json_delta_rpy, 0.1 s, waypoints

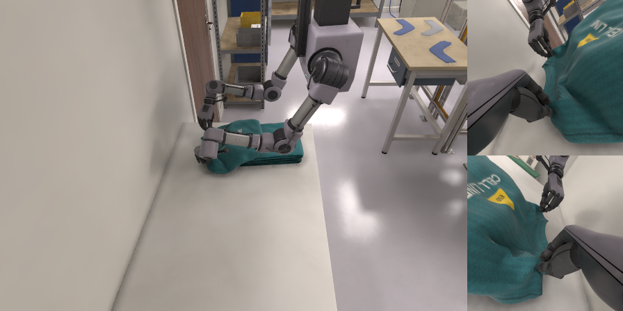R 538 -127 849, 4 13 -99, 32 94 14, 0, tips 14 39 125, 21 52 126, 5 53 127, -11 47 122, -28 48 110. L 538 126 852, 5 -13 -99, -34 93 -14, 0, tips 14 -39 125, 21 -54 126, 5 -53 127, -11 -47 122, -28 -48 109. Base. Camera 377 1218 1868, 2 -74 -67, -100 3 -6

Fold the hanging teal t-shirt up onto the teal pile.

{"right": {"position": {"x": -9.0, "y": 1.2, "z": 39.1}, "rotation": {"roll": 8.6, "pitch": -2.6, "yaw": -3.9}, "thumb": {"thumb_x": 8.4, "thumb_y": 45.6, "thumb_z": -28.7}, "index": {"index_x": -2.0, "index_y": -28.2, "index_z": -15.1}, "middle": {"middle_x": 0.0, "middle_y": -15.2, "middle_z": -8.7}, "ring": {"ring_x": -0.4, "ring_y": -0.2, "ring_z": -0.1}, "little": {"little_x": -0.2, "little_y": -0.1, "little_z": 0.0}}, "left": {"position": {"x": -11.1, "y": -2.8, "z": 39.9}, "rotation": {"roll": -8.2, "pitch": -3.0, "yaw": 2.6}, "thumb": {"thumb_x": 7.8, "thumb_y": -47.2, "thumb_z": -29.3}, "index": {"index_x": -2.2, "index_y": 27.7, "index_z": -14.6}, "middle": {"middle_x": 0.0, "middle_y": 16.0, "middle_z": -9.3}, "ring": {"ring_x": -0.5, "ring_y": 0.1, "ring_z": 0.0}, "little": {"little_x": -0.2, "little_y": 0.2, "little_z": -0.1}}, "base": {"forward": 0.4, "left": 0.0, "turn_left": 0.0}}
